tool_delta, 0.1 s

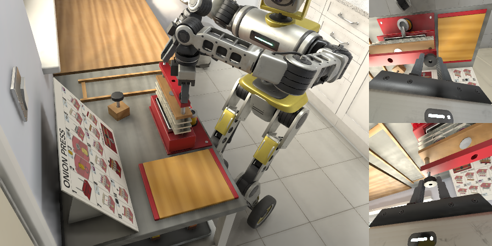R -31 549 952, -50 86 -8, 15 0 -99, 30. L 36 566 749, 0 100 0, 1 0 -100, 31. Base. Camera 801, 4 67 74, 100 -6 0

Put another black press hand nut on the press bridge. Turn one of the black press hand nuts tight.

R500499502500500500495 L500500500500500476515 B500500500
